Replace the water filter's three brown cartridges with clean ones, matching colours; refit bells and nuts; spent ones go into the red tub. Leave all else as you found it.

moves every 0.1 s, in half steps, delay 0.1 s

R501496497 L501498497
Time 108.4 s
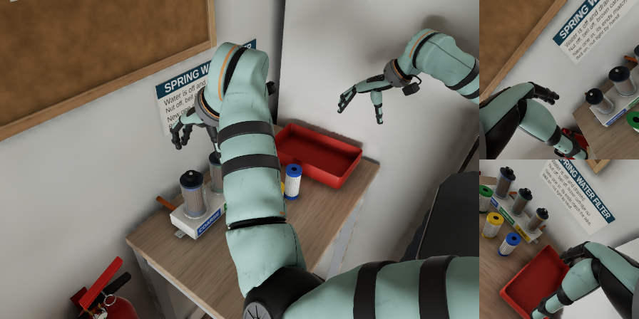C539 R576605419500600500418500557081t513490603i518589604m503590605e662589391 L483589362500600500582500443081t513510603i518411604m503411605e514578283

Re486516480
Re465538449
Re448548429
Re439544425
Re432538426
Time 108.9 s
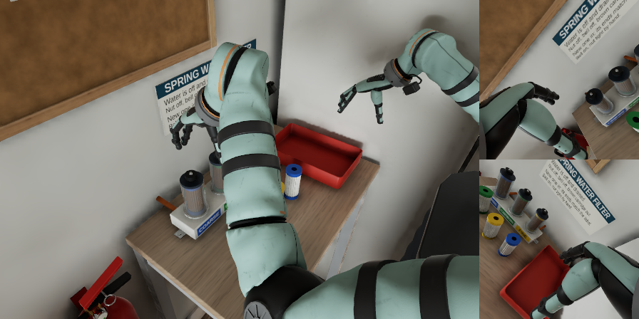C539 R576605419500600499418500557081t513490603i518589604m503590605e652598378 L483589362500600500582500443081t513510603i518411604m503411605e514578283

Re426530428 L501496497
Re423520430
Re424512436
Re450504460
hold
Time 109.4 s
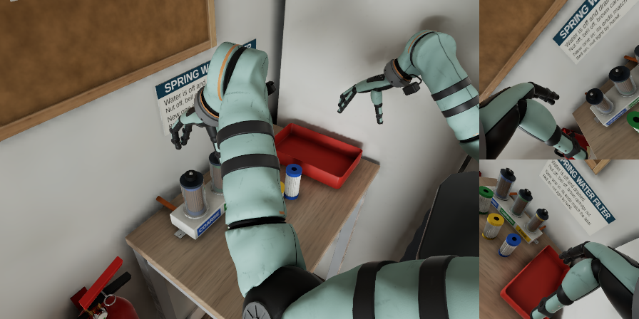C539 R576605419500600499418500557081t513490603i518589604m503590605e633603361 L483589362500600500582500443081t513510603i518411604m503411605e514578283

hold
hold
R474482499t500504501i500497501m500496500e491498528 L504486507500510500500t500497501i500503501m500504500
R442466500i500495501m500495500e479492562 L507476515500520500500t500491501i500509501m500509500
R418456500t500504501m500495500e467484581 L503470521500526500500t500488501i500511501m500512500
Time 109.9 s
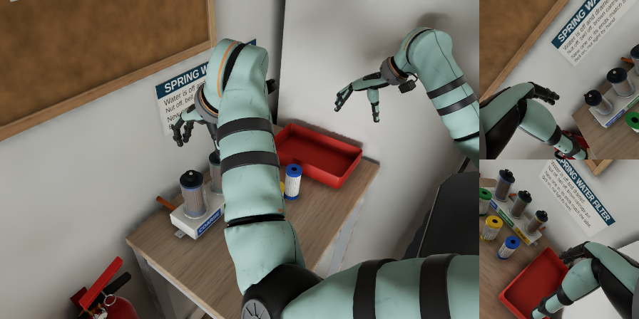C539 R570602419500600500418500557081t513493604i518586605m503586605e631602368 L484587364500600500578500437079t513507604i518415605m503415605e513576284

R407450500t500506501i500497501m500499500e457476591 L504464526500530500500t500488500i500512500m500512500
R404446499t500514502i500493502m500497501e449466594 L507462526502532499500t500489500i500510500m500512500
R405446501501502502500t500501500i500499500m500499500e434462577 L509460527502534499500t500496500i500501500m500503500
R406446498t500496499e418460549 L509458527501534502500t500486499i500508499m500505499
R405446497e410456533 L510460524501532502500t500498500i500501500m500502500
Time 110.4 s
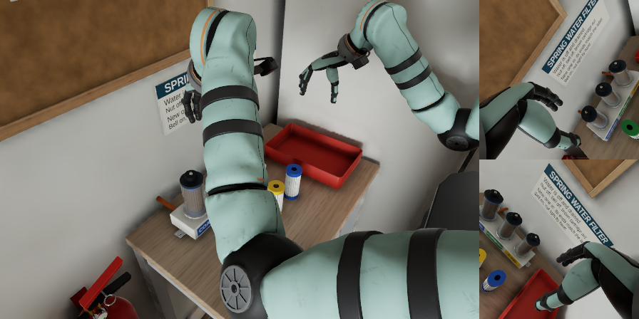C539 R543589421501600500419501558072t513498605i518582606m503583605e614593389 L486577372500600500555500416051t513491605i518428606m504428605e508569289

R403444498e421444543 L508460525502532499500t500498500i500504500m500504500
R403444498t500499500e424438541 L508460525502534499500t501487498i500509499m500505500
R404444499e422436526 L508462525500534500500t502470492i499520496m500510498
R404446499e421434517 L508464525500532500500t500498500i500502500m500502500
R404446499e426428512 L506468522500526500500t499513502i500492501m500497501
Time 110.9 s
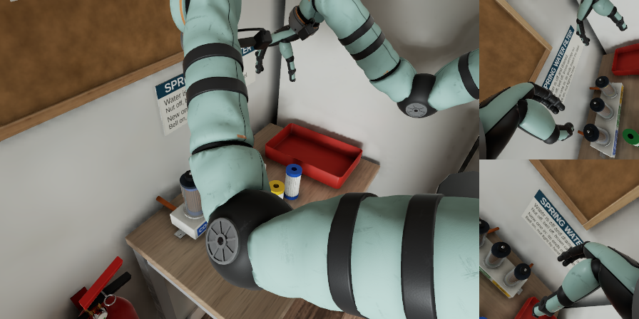C539 R513574422501600500419501558076t513495605i518583606m503584605e591576397 L488566381500600500523500403024t513474603i517440604m504436604e506559295

R407446497499502503500e431424509 L507474515500520500500
R421452496 L506482506
R440464497502500503500
R468478498
R493490497
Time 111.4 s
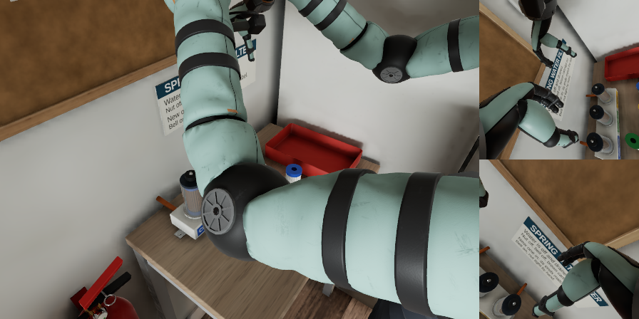C539 R497565422501600500419501559076t513495605i518583606m503584605e578560398 L488564382500600500517500401044t512489605i517432605m504432605e505556298

hold
hold
R502496499
hold
hold
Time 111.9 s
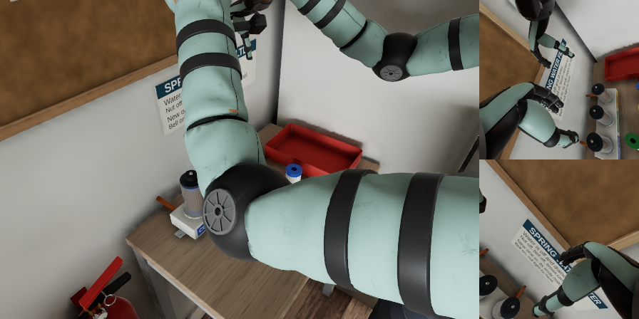C539 R497565422500600500419500559076t513495605i518583606m503584605e578560398 L488564382500600500517500401044t512489605i517432605m504432605e505556298

L502494496
hold
hold
hold
R503500498 L502500499
R502508499e496510493 L502508499e495504496
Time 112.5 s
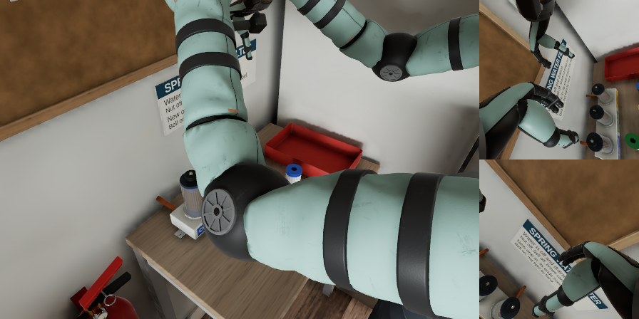C539 R497565422500600500419500559076t513495605i518583606m503584605e578560398 L488564382500600500517500401044t512489605i517432605m504432605e505556298

R501520497e493524488 L503520498e489512493
R502532496e491538489 L501532497e488524491
R501540497e492546491 L501540497e489532493
R501548497e494550490 L502548499e490538492
R502546499e494548490 L502546499e491538493
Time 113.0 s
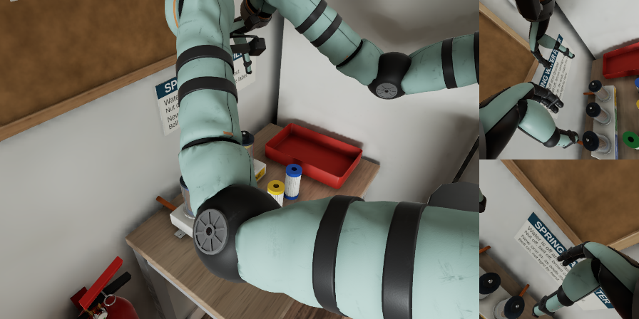C539 R497576422500600500419500559076t513495605i518583606m503584605e577572395 L488575382500600500517500401044t512489605i517432605m504432605e502564295

R502538499500500500500e493544492 L502538499e491534496
R503536498e492542495 L502536499e492534498
R503536498e492544495 L503536498e492536498
R502538499e491544493 L503536498e492536498
R502536499e491542493 L501536497e490534499
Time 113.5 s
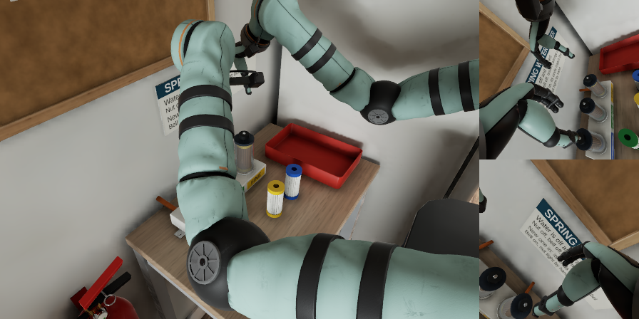C539 R497589422500600500419500559076t513495605i518583606m503584605e575585393 L488588382500600500517500401044t512489605i517432605m504432605e500574294

R502532499e491540496 L501532497e490532499
R501534497e491542496 L502534499e490534499
R503536498e490544495 L502536499e488536500
R503536498e489546493 L502538499e487536498
R502538499e488546491 L503538498e487536498
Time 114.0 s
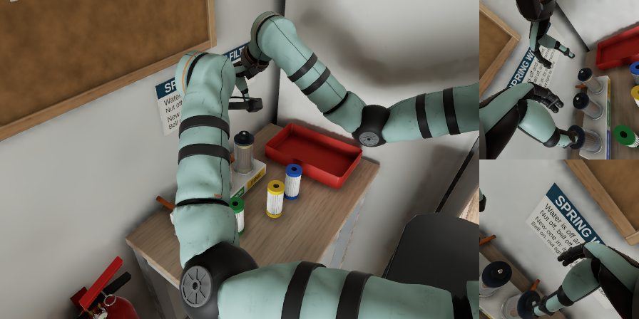C539 R497600422500600500419500559076t513495605i518583606m503584605e573598391 L488599382500600500517500401044t512489605i517432605m504432605e496584293

R502538499e487546489 L503536498e487534498
R503534498e487544489 L502534499e485530498
R502530496e484542489 L502532499e483528499
R503524498e480540486 L503524498e481524500
R503514498e480528482 L503512498e483512499
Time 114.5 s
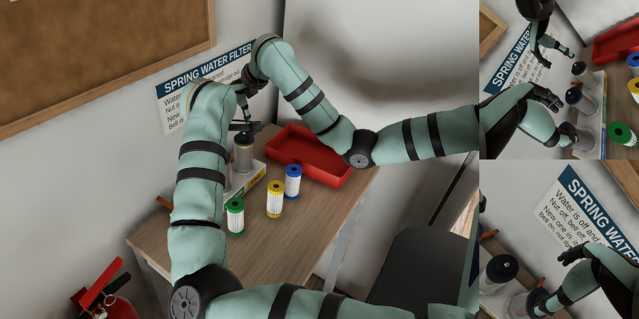C539 R497609422500600500419500559076t513495605i518583606m503584605e569611387 L488608382500600500517500401044t512489605i517432605m504432605e492592292

Re486510485 Le489498497
hold
hold
hold
hold
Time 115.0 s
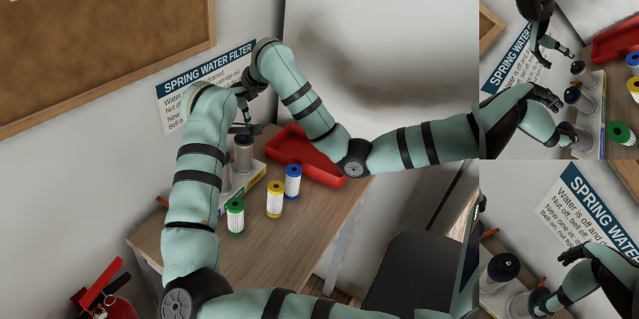C539 R497609422500600500419500559076t513495605i518583606m503584605e567612385 L488608382500600500517500401044t512489605i517432605m504432605e490592291

B500500499
B499502491
B498505476
B498508460
B497511447
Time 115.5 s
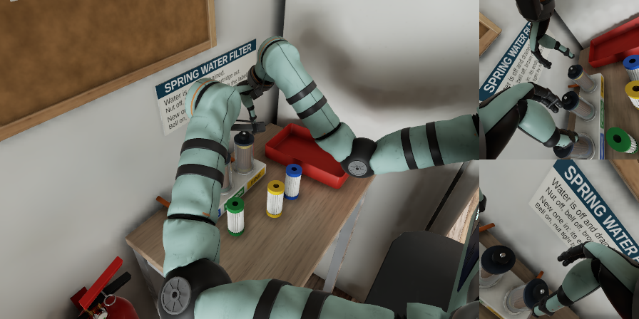C539 R505609427500600500423500564076t513495605i518583606m503584605e572612385 L493608388500600500510500401044t512489605i517432605m504432605e489592297

B496513438
B496513434
B496513435
B497512441
B497509452
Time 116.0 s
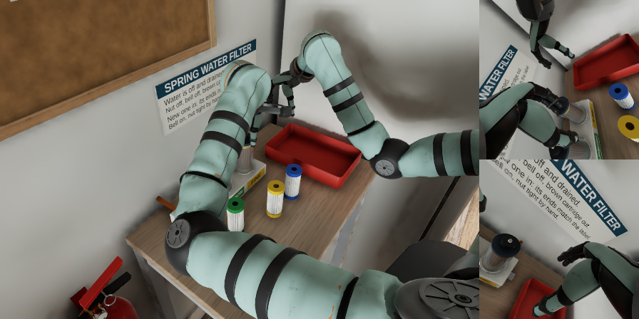C539 R533609440500600500441500581076t513495605i518583606m503584605e589612383 L513608405500600500486500401044t512489605i517432605m504432605e487592318

B498506466
B499504483
B505501496
B518500500
B531500501
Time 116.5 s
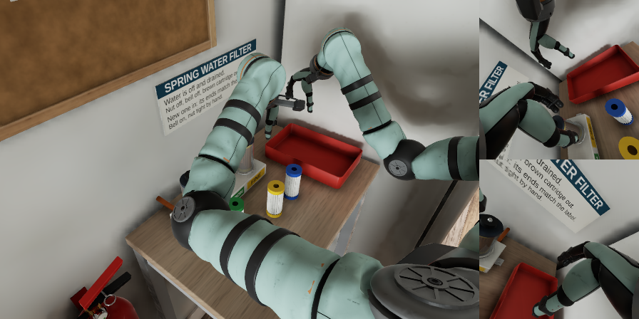C539 R541608444500600501446499584076t513495605i518583606m503584605e591612385 L518607410500600501480501402044t512489605i517432605m504432605e486592326

R494506511 B536500501
B534500500
B524500500
hold
hold
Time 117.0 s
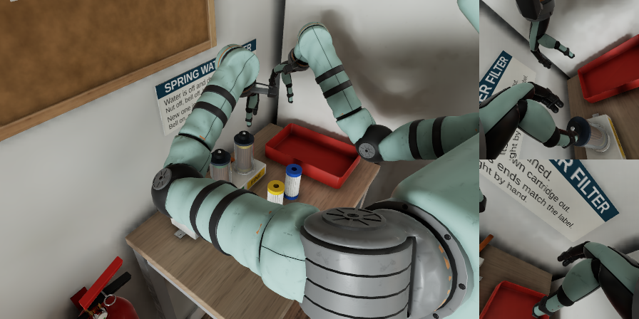C539 R530611459501600499446501584076t513495605i518583606m503584605e583613397 L508610425501600499480499402044t512489605i517432605m504432605e478592338

hold
hold
hold
hold
hold
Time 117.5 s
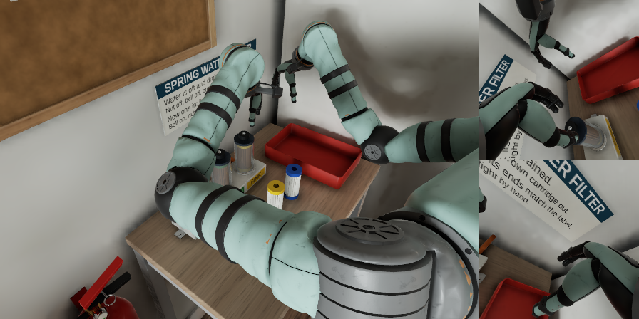C539 R531610458501600500446501584076t513495605i518583606m503584605e584612397 L509609424500600500480500402044t512489605i517432605m504432605e478592338

hold
hold
hold
R497496510e510490520 L490518510500502500500
R490498525500502500500e517482536 L476540524
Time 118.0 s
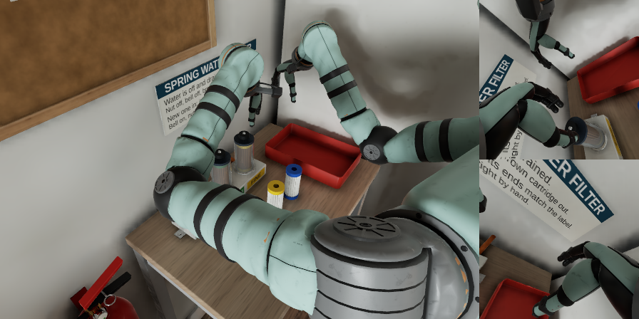C539 R532609457501600500446500584076t513495605i518583606m503584605e584612398 L509610424500600500479500402044t512489605i517432605m504432605e479593338

R490498530e516480535 L474546528500502500500
R493496522500502503500e512482527 L480540523
R498494509500502503500e508488516 L491520508
L498502499
hold
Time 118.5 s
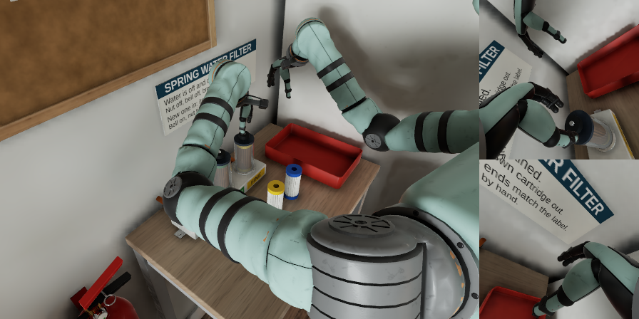C539 R530609463500600500448500585076t513495605i518583606m503584605e587608403 L504618429500600500478500402044t512489605i517432605m504432605e481596338

hold
hold
R502498501
L503496500
hold
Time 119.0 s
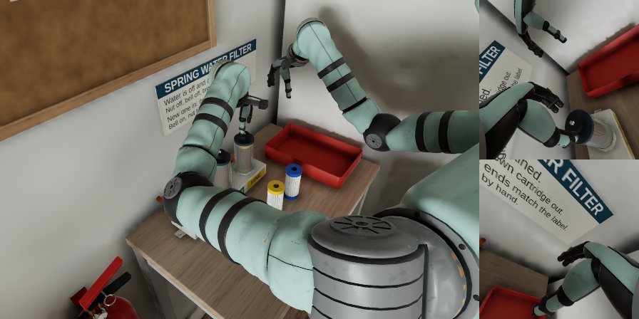C539 R530609463500600500448500585076t513495605i518583606m503584605e587608404 L504618429500600500479500402044t512489605i517432605m504432605e481596339

L503496500
hold
hold
hold
L500518497500502500500t500492500i500506500m500506500
L498538499t500487500i500511500m500512500
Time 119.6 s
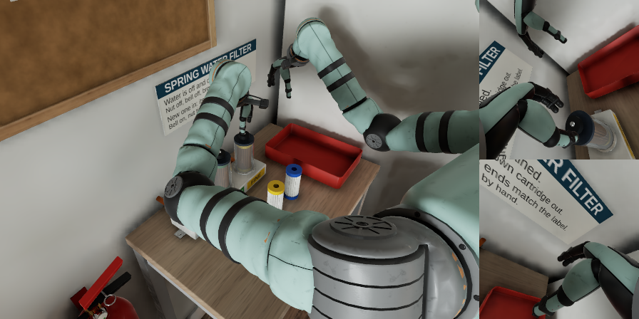C539 R530609463500600500448500585076t513495605i518583606m503584605e587608404 L504619429500600500478500402044t512489605i517432605m504432605e482597338

L498536499i500512500m500512500
L500522497t500495500i500505500m500506500
L501508498i501500500m500501499
Lt502485496i500509498m500505498
L502500497500492500500t503471488i499518494m500509496
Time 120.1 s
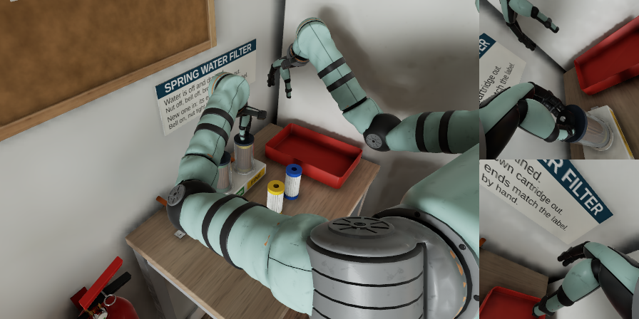C539 R530609463500600500448500585076t513495605i518583606m503584605e587608404 L503626430500600500478500403025t512479605i518442605m503442605e482600338

L502498497500480500500t505464482i499523491m500512495
L503498500500452500500t504467484i499522491
L503498500500424500500t505468485m501512496
L503498500500410500500t505470486i498521492
L503498500500408503500t505472489i499519494m501510497
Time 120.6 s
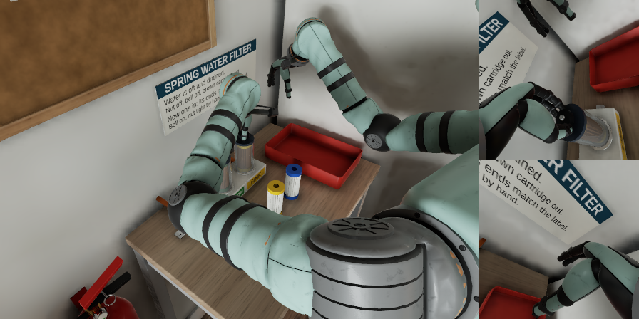C539 R530609463500600500448500585076t513495605i518583606m503584605e587608404 L503626429501600500530500405020t511476604i518443605m503444605e484600339

L503498500500408503500t505476491i499516495m501509498
L501498498500414500500t505479493i499514496m501507498
L501498498500446500500t504482494i499512496m501506498
Lt503484495i499511497
L502498497t503486496i499510497m500505498
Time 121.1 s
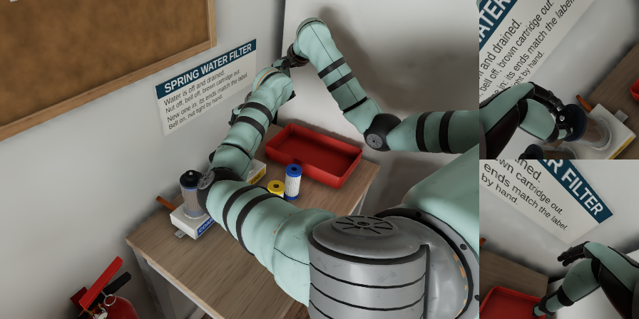C539 R530609463500600500448500585076t513495605i518583606m503584605e587608404 L503626430500600500578500437021t512477604i518443605m503444605e494601347

L502498497499500502500t504484495i499511497
Lt504480494i499513496m500507498
R502496497 Lt504476492i499516495m501508498
L501498498t503481494i499513496m501506498
L489498507t501494498i500504499m500502499
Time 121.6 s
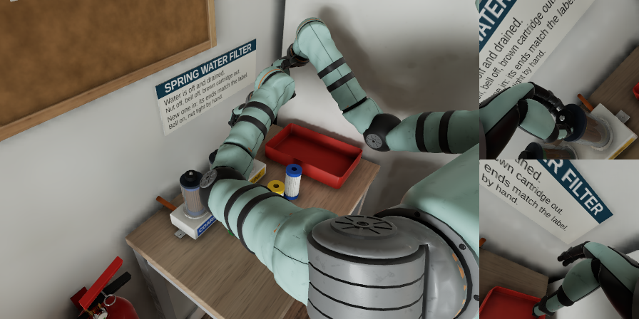C539 R530609462500600500448500585076t513495605i518583606m503584605e587608404 L503626430500600500578500437021t512478604i518443605m503444605e495601347

L479498517t500501500i500499500m500499500
L485498529500504500500t500499499i500496500m500497500
L492500539502510501500t501495500i500495501m500496501
L485500536502512501500t502492499i500496500m500496500
L474498528502512501500t501494499i500494500m500494500
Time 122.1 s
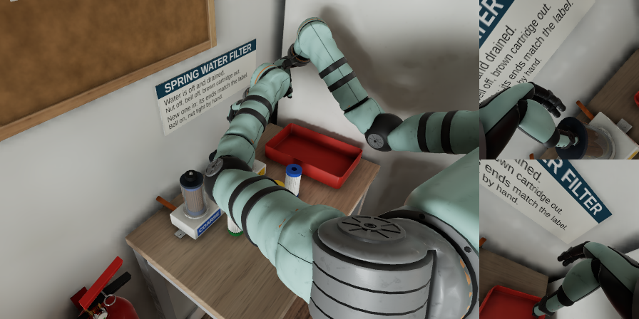C539 R530609463500600500448500585076t513495605i518583606m503584605e587608404 L501626437500600499574500432035t514488605i518440605m503441605e497596351

L467496510503512500500t499500499i500491500m500491500
L466494492503512500500i500494500
L477494474500512500500t499504500
L488494466500512500500t498504500i500499500
L507496465500512500500t498506500
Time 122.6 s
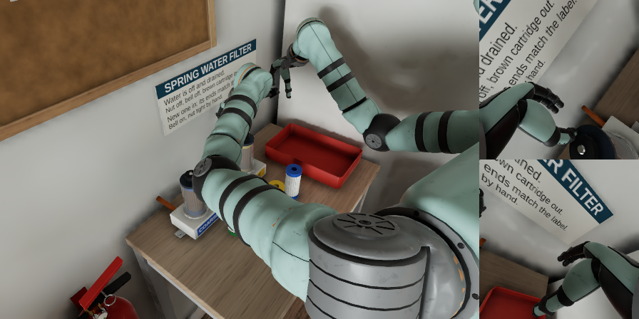C539 R529609463500600500448500585076t513495605i518583606m503584605e587608404 L494626435500600500565500424038t513483604i518433605m503433605e490596346

L523498470500512500500t498508500
L537498485500514500500t500510501
L543496500500512500500t502509501
L538496519500512500500t505507501
L527496534500512500500t507502501
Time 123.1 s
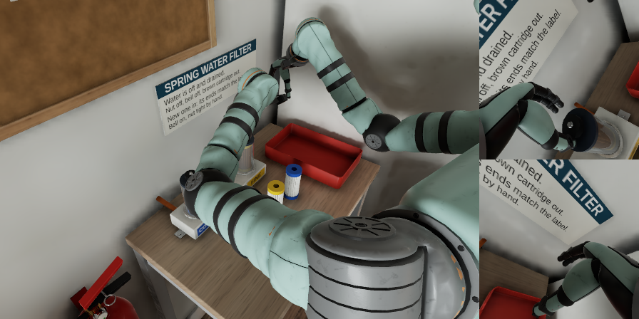C539 R530609462500600500448500585076t513495605i518583606m503584605e587608404 L502626434500600500555500416052t509497604i518433605m503433605e490599345

L509496537500512500500t507498501
L490498533500512500500t506493500
L475498519501512498500t503490500
L468496503503512500500t500489500
L468496483502512501500t496492500
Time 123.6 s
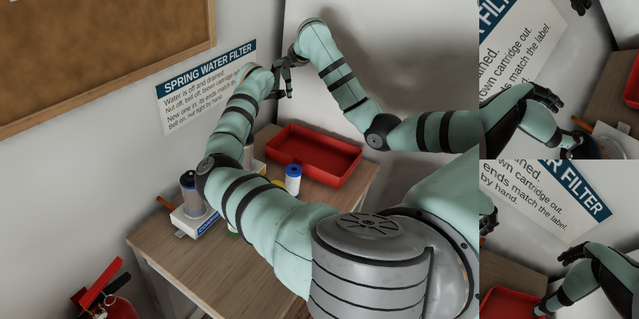C539 R530609463500600500448500585076t513495605i518583606m503584605e587608404 L499626441500600500546500411046t521491604i518433605m503433605e492595348

L474498468500512500500t493494500
L494498462500512500500t491499500
L512498461500512500500t492505500
L529498472500512500500t495509500
L543498487500514500500t499512501
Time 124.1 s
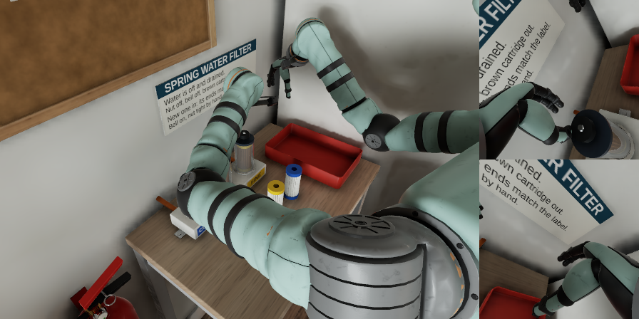C539 R529609463500600500448500585076t513495605i518583606m503584605e587608404 L498626433500600500536500407036t508481603i518433605m503433605e486598342

L544498506500514500500t503511501
L540496523500512500500t508508501
L523496536500512500500t511501501
L503498538500512500500t512494501
L482498529500510500500t506489500
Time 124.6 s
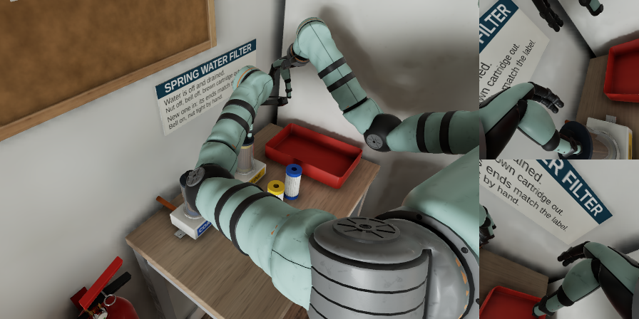C539 R530609462500600500448500585076t513495605i518583606m503584605e587608404 L505625439500600500524500403054t515499604i518433605m503433605e490596346

L469498514501510498500t501488500
L466496494503512500500t497489500
L471496475502514501500t494493500
L484498462500514500500t493498500
L502498458500512500500t493504501
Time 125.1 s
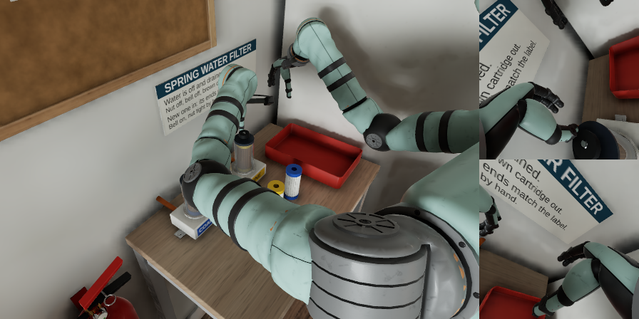C539 R530609463500600500448500585076t513495605i518583606m503584605e587608404 L498625438500600500513500401033t516478603i518433605m503433605e486596344

L521498466500512500500t495509501
L537498475500512500500t499513502
L545498494500512500500t503513501
L549498512500514500500t508510501
L536498528498512499500t512503501
